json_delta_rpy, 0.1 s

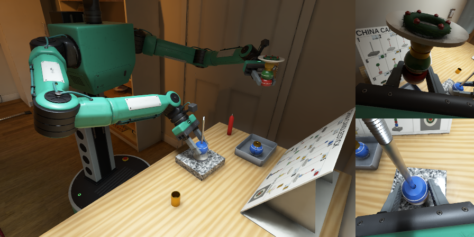R 672 -99 77, 70 1 -71, 1 -100 0, 54. L 816 145 295, 54 -79 -30, -83 -56 0, 45. Base. Camera 910 -691 541, -44 76 -48, 86 51 2

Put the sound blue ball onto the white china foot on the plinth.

{"right": {"position": {"x": 1.1, "y": -0.2, "z": -0.7}, "rotation": {"roll": -0.3, "pitch": 0.2, "yaw": 0.1}, "grip": 0.62}, "left": {"grip": 0.32}}
